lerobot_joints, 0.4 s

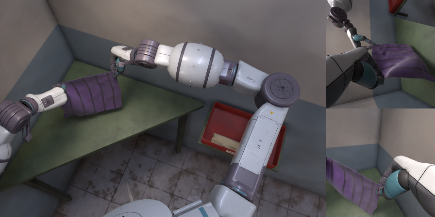R joints 127 55 -98 107 81 -49 60, 778 -141 300, -3 41 -91, 100 9 1, 0, tips 22 48 153, 25 65 155, 7 53 150. L joints 95 51 -57 116 70 -55 -45, 764 104 320, 73 0 -68, 1 100 1, 0, tips 19 -53 153, 25 -67 155, 5 -60 154. Torso joints 453. Base. Camera 111 -87 1286, 40 -16 -90, -38 -92 0
{"right_j1.pos": 127.0, "right_j2.pos": 55.0, "right_j3.pos": -97.5, "right_j4.pos": 106.6, "right_j5.pos": 80.8, "right_j6.pos": -48.6, "right_j7.pos": 60.0, "right_grip.pos": 0, "right_thumb_x.pos": 22.0, "right_thumb_y.pos": 47.7, "right_thumb_z.pos": 153.5, "right_index_x.pos": 25.0, "right_index_y.pos": 65.5, "right_index_z.pos": 155.2, "right_middle_x.pos": 6.7, "right_middle_y.pos": 52.8, "right_middle_z.pos": 150.2, "left_j1.pos": 95.2, "left_j2.pos": 50.6, "left_j3.pos": -57.4, "left_j4.pos": 115.7, "left_j5.pos": 70.0, "left_j6.pos": -55.2, "left_j7.pos": -44.6, "left_grip.pos": 0, "left_thumb_x.pos": 19.5, "left_thumb_y.pos": -53.2, "left_thumb_z.pos": 152.8, "left_index_x.pos": 25.4, "left_index_y.pos": -66.7, "left_index_z.pos": 155.3, "left_middle_x.pos": 5.4, "left_middle_y.pos": -59.7, "left_middle_z.pos": 153.9, "t1.pos": 453.5, "forward.pos": 0.0, "left.pos": 0.0, "turn_left.pos": 0.0}

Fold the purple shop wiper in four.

{"right_j1.pos": 129.0, "right_j2.pos": 54.4, "right_j3.pos": -97.9, "right_j4.pos": 107.3, "right_j5.pos": 78.4, "right_j6.pos": -52.9, "right_j7.pos": 61.1, "right_grip.pos": 0, "right_thumb_x.pos": 24.9, "right_thumb_y.pos": 75.7, "right_thumb_z.pos": 141.3, "right_index_x.pos": 28.8, "right_index_y.pos": 44.1, "right_index_z.pos": 146.5, "right_middle_x.pos": 6.6, "right_middle_y.pos": 52.6, "right_middle_z.pos": 149.2, "left_j1.pos": 94.1, "left_j2.pos": 50.6, "left_j3.pos": -57.4, "left_j4.pos": 115.4, "left_j5.pos": 70.3, "left_j6.pos": -53.6, "left_j7.pos": -46.0, "left_grip.pos": 0, "left_thumb_x.pos": 24.4, "left_thumb_y.pos": -79.8, "left_thumb_z.pos": 141.1, "left_index_x.pos": 28.2, "left_index_y.pos": -45.4, "left_index_z.pos": 146.5, "left_middle_x.pos": 6.6, "left_middle_y.pos": -51.4, "left_middle_z.pos": 148.8, "t1.pos": 453.4, "forward.pos": -0.1, "left.pos": 0.1, "turn_left.pos": 0.0}
